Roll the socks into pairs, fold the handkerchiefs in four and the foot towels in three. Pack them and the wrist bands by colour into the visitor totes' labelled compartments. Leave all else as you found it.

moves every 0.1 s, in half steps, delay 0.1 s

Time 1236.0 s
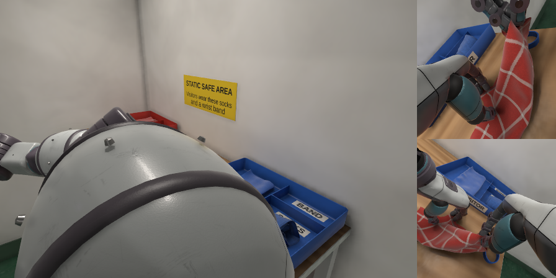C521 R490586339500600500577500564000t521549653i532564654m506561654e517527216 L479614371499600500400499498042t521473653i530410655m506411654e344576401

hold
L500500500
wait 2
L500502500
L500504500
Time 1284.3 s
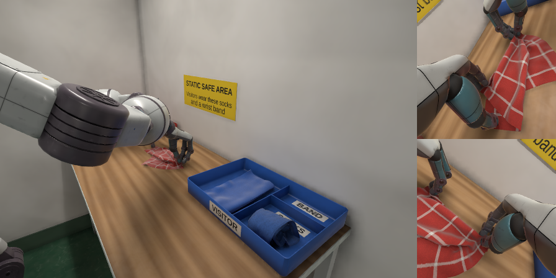C521 R472611474501600500576499565000t522549653i532564654m507562655e447532343 L441614518498600503401498513074t521489653i530395655m506394654e305562505

hold
hold
hold
hold
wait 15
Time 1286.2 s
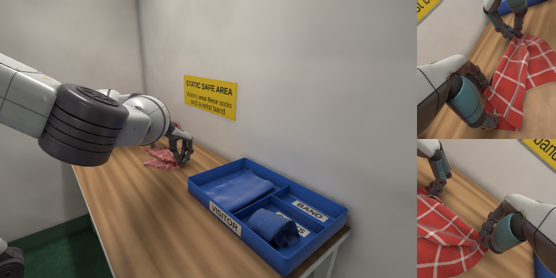C521 R472611474501600500576499565000t522549653i532564654m507562655e447532343 L441614518498600503401498513074t521489653i530395655m506394654e305562505

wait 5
L498502500500500498500
L498506500500500496500
L498510502500500496500
L500510502498500496500
L500510500
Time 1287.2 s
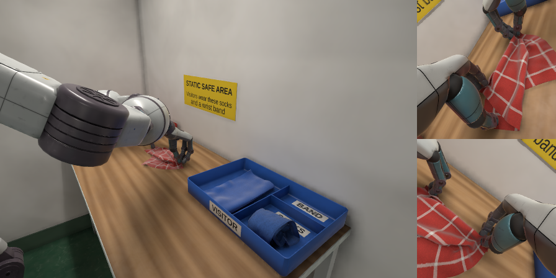C521 R471611474501600500576499565000t522549653i532564654m507562655e447532343 L441615519501600503401500513074t521489653i530395655m506394654e304563504

L500510500
hold
L498510500
L498508500i500499500
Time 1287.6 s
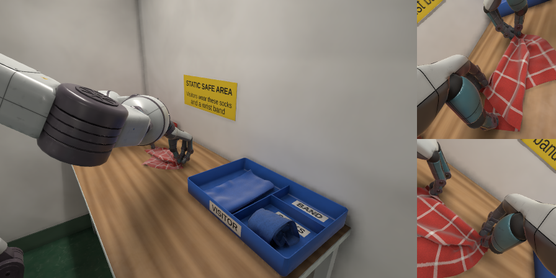C521 R471611474501600500576499565000t522549653i532564654m507562655e447532343 L441615519501600502401501513075t521490653i530395655m506394654e304563504

hold
hold
Lt500501500i501498500m500499500
L500506500t500505500i501494500m500496500
L502506498t500510500i501489500m500492500
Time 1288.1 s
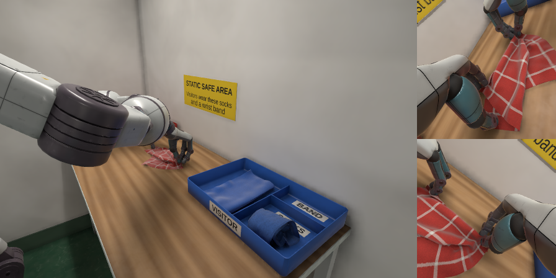C521 R471611474501600500576499565000t522549653i532564654m507562655e447532343 L441615519501600502401501513077t521490653i530393655m506393654e304563504

L504506498t500514499i500486499m500490500
L504506498t501517499i500484499m500487500
L504506498t501517498i500487499m500484500
L504504498t501516496i499497501m500482499
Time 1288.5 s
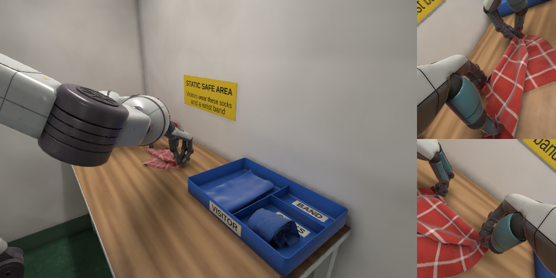C521 R471611474501600500576499565000t522549653i532564654m507562655e447532343 L442615518502600502401501513114t522510652i530373654m506378654e304563504

L504506498t501511496i499498500m500484499
L506504499t499500500m500489499
L506504499t499494503m501495500
L506504499t499494503m501501501
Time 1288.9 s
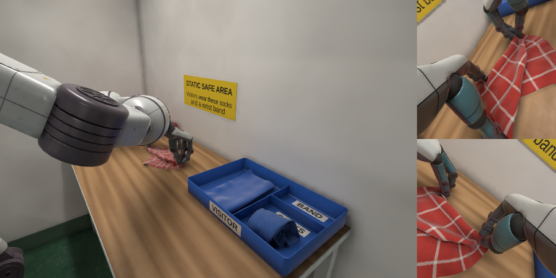C521 R472611474501600500576499565000t522549653i532564654m507562655e447532343 L443616518502600502401501513119t521517651i529371654m506362653e305563504

L504506498m500506501
L504506498t501496501i501500500m500508501
L504506498m500508501
L504508500t501497501m500508501
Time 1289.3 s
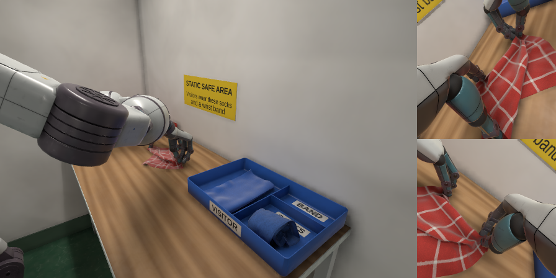C521 R471611474501600500576499565000t522549653i532564654m507562655e447532343 L444616518502600502401501513119t521513652i530371654m506367654e306563503

L504508500m500507501
L504506500
L504506500t500497501m500505501
L504506500
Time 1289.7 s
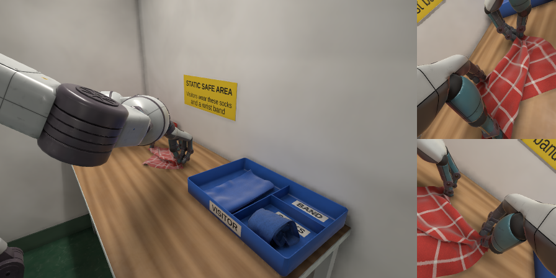C521 R471611474501600500576499565000t522549653i532564654m507562655e447532343 L445615518502600502401502513119t522513652i530371654m506371654e307563503

L504508500m500504501
L504506500m500503501
L504506500m500501501
L504506498t500498500
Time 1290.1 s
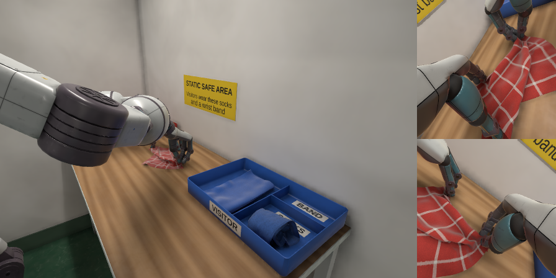C521 R471611474501600500576499565000t522549653i532564654m507562655e447532343 L446615518502600502401502513119t521512652i530371654m506374655e308563503

L504508498m499499501
L504508498m499498501
L504506500m500497501
Lm500497500
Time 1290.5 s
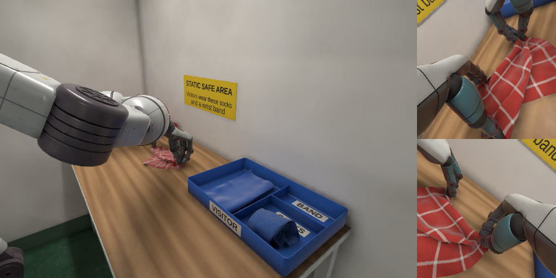C521 R471611474501600500576499565000t522549653i532564654m507562655e447532343 L447615518502600502401502513119t521511652i530371654m505373655e309563503

Lt501499500
Lm500498500
hold
Lt501497500m500499500
hold
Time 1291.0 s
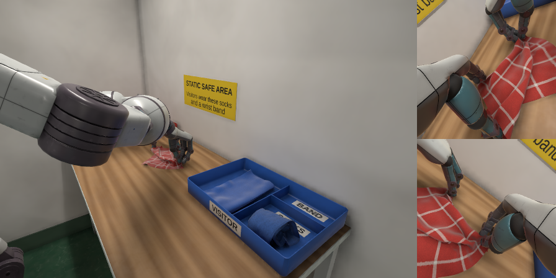C521 R471611474501600500576499565000t522549653i532564654m507562655e447532343 L447615518502600502401502513118t522509652i530371654m505371655e309563503

R504488502 L500500500500500500500t500497502i499502501m500499500
Lt499492502i499507501m500503500
R504492502 L502500500500500502500t499489501i500510501m500507500
R500502500500500500500 L502500498500500504500t499490500i500511500m500510500
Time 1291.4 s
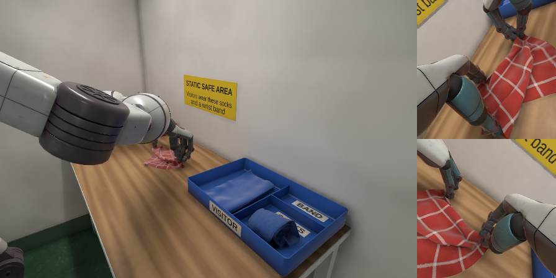C521 R472609475501600500576499565000t522549653i532564654m507562655e447531343 L447615518502600503401502513105t522502654i530379655m505374655e309562503

R500502500 L502494498498498504500t500492499i500510499m500510499
L502490500t500492500i500510500m500511500
L504486500498498502500t500491500i500510500m500511500
L504486500498498502500t500490500i500510500m500511500
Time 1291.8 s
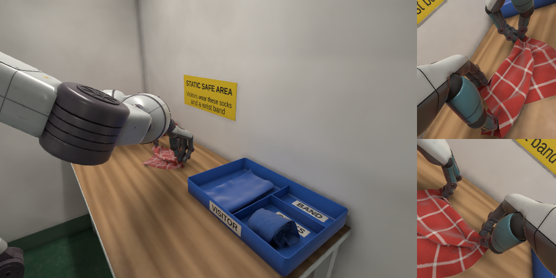C521 R472609475501600501576499565000t522549653i532564654m507562655e447531343 L447613518500600501401500511081t522491654i530392655m506388655e311562503

L506488501t500491500i500510500m500511500
L506492499498498502500t500492500i500510500m500510500
L508494497500496502500t500492500i500505500m500510500
L510498497500496500500t500493500i500505500m500506500
